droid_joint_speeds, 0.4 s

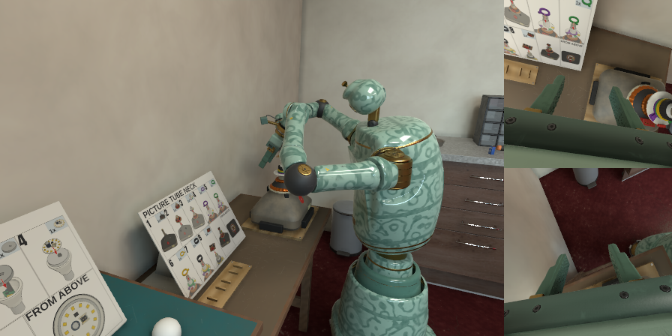R joints 139 57 -121 118 -135 144 116, 417 -364 234, -24 -44 -87, -88 47 0, 60. L joints 102 29 -56 118 127 -140 -61, 516 94 327, 48 -14 -86, -26 -96 0, 68. Torso joints 199. Base. Camera 431 1243 665, 11 -95 -30, -99 -12 0

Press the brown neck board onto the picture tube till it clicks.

done
